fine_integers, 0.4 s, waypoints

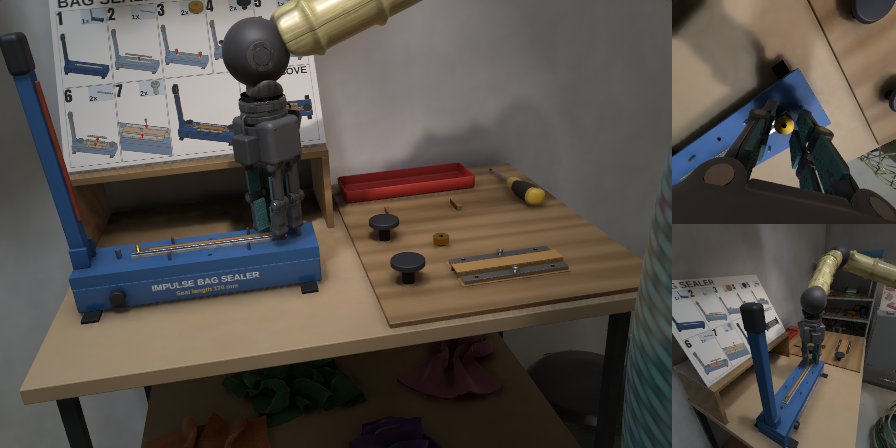R 735 -101 94, 0 -1 -100, -100 -3 0, 28. Base. Camera 80 422 435, 66 -64 -40, -72 -69 -7
73491,-10127,9351,22449,-21877,77,2784,0,0,0

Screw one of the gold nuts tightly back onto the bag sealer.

73501,-10085,9327,29453,-10810,96,3278,5,9,1
